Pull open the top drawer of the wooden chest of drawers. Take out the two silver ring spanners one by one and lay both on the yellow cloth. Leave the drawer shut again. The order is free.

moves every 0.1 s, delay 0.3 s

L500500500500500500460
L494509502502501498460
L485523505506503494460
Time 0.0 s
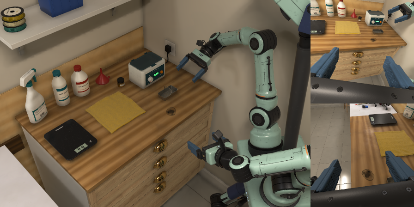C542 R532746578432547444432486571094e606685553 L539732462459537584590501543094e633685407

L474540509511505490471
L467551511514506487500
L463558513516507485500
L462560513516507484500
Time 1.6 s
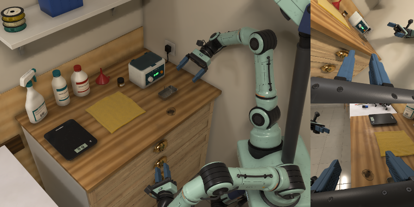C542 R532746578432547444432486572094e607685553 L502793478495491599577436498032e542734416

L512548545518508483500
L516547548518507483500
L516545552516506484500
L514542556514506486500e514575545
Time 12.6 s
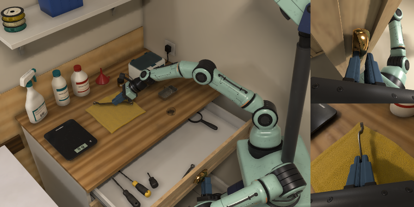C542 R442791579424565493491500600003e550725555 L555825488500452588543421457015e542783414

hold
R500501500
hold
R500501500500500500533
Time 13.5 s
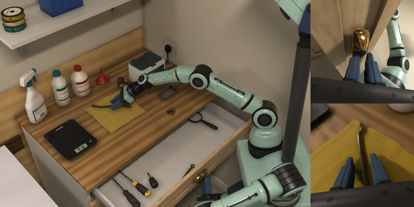C542 R440797580424564494492500600036e548731555 L555825488500452588543421456015e542783414

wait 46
R508483500
R516468499500499500500
R530456490500495500500
R542459479500490500500
R551474464499485499500
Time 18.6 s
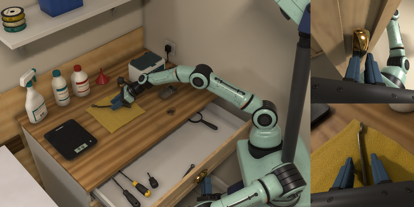C542 R441796580424564494492500600036e548731555 L555825488500452588543421456015e542783414

R556488454499481500500
R558500448500478499500
R559504445500477500500
R559505445500476500500
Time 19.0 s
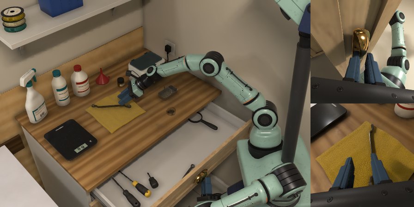C542 R454784574425564486482500598036e558714557 L555825488500452588543421456015e542783414

R560506445500476500500
R560506445500476500500
R560506445500476499500
R560506445499477499500
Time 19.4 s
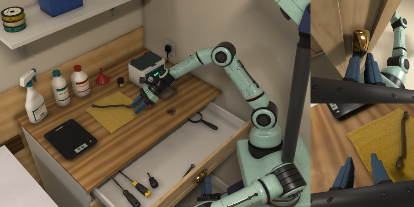C542 R474785555431564466455499590036e573702560 L555825488500452588543421456015e542783414

R560506445499476499500
R560507446499477500500
R560509447500477500500
R559514447500478500500
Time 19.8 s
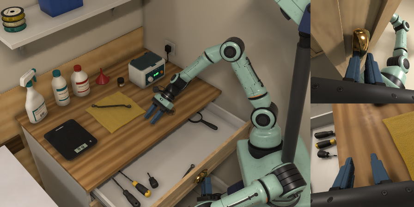C542 R493787538442564450435500576036e580696559 L555825488500452588543421456015e542783414

R557521449500480500500
R551532451499482499500
R545541455499486499500
R536549462500490499500
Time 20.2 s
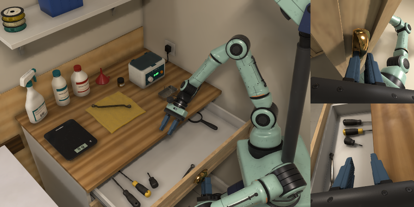C542 R510790523454564439420499560036e584693558 L555825488500452588543421456015e542783414

R528551468500494500500
R520546476
R514538483
R508525491
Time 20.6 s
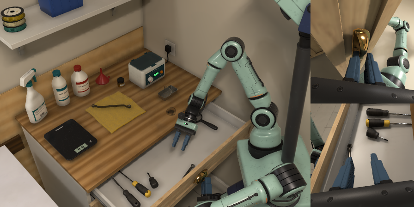C542 R525804508464564432412500547036e576699560 L555825488500452588543421456015e542783414

hold
hold
hold
hold
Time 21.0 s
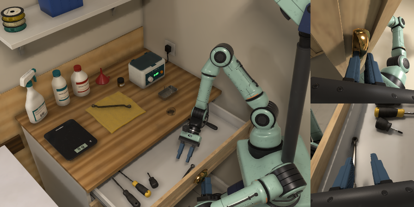C542 R528814503465564432411500546036e568707562 L555825488500452588543421456015e542783414

R503510490
R505520482
R508530477
R507532480
R505530487
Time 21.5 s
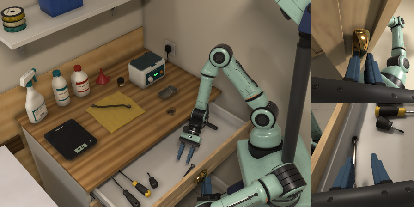C542 R528816502465564432411500546036e566709562 L555825488500452588543421456015e542783414

R503525493
R501516497
hold
R500503500
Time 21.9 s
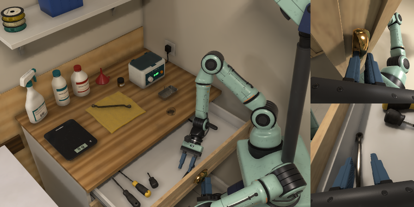C542 R531826496465564432411500546036e558718561 L555825488500452588543421456015e542783414

hold
hold
R500501500501500500464
hold
R500500500
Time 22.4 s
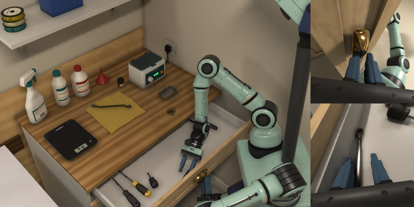C542 R531828496465564432411500546036e556720561 L555825488500452588543421456015e542783414

R499500500500500500500
hold
hold
hold
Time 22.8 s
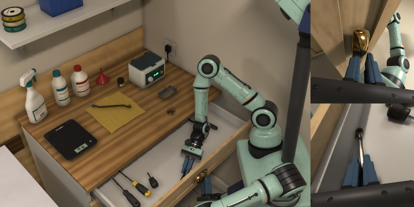C542 R531828495465564432411500546010e556720560 L555825488500452588543421456015e542783414

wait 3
R497484503
R493466507
R490447510
R489436511
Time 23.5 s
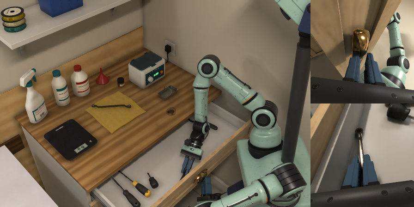C542 R531828496465564432411500545010e556720560 L555825488500452588543421456015e542783414

R488432512
R486431514500501500500
R480435519500504500500
R472442526500508500500
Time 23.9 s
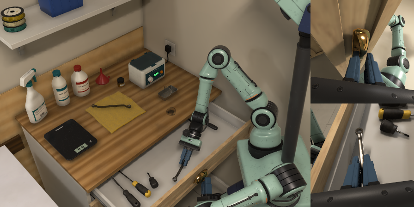C542 R527809499465564432411500545010e571703560 L555825488500452588543421456015e542783414

R462455535500513499500
R453469542499518499500
R447482547499521500500
R444492550499523500500
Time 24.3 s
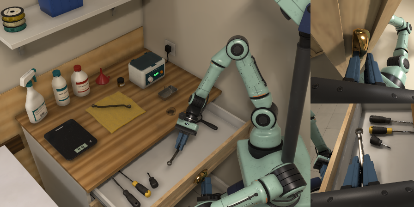C542 R521792505462564434413499550010e583693556 L555825488500452588543421456015e542783414

R443497552500524501500
R443499552500525500500
R443500553500525500500
R444500553500525500500
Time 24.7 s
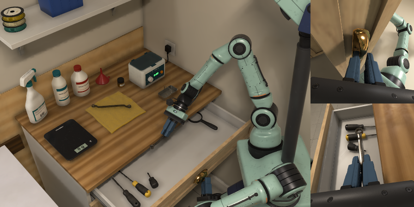C542 R502786522447564445428500570010e584693557 L555825488500452588543421456015e542783414

R444500553500525501500
R444500554501525501500
R444500554501524500500
R444500553500524500500
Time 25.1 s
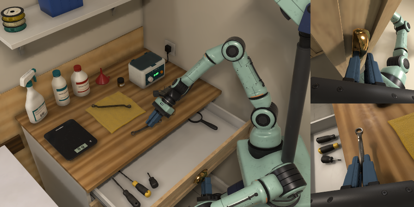C542 R486786536435565459447501585010e579696558 L555825488500452588543421456015e542783414

R446502551500523500500
R449506548500522501500
R458515540501518501500
R466523530501513501500
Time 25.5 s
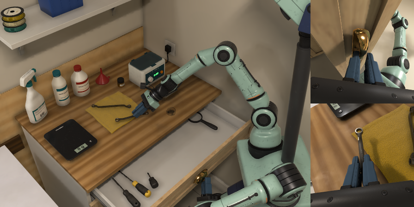C542 R469786553427565478471501596010e572702558 L555825488500452588543421456015e542783414

R477528519500508500500
R485528512500504500500
R492520506
R497511502
